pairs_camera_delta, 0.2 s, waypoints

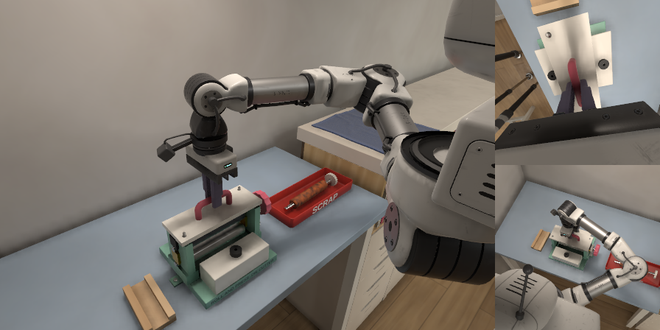R -72 71 644, 0 86 50, -65 -38 66, 13. Base. Camera 555, 0 -87 -50

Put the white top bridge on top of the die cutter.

position x=+0 y=+5 z=+3 grip=-13 | base forward=+0 left=+0 turn_left=+0.0
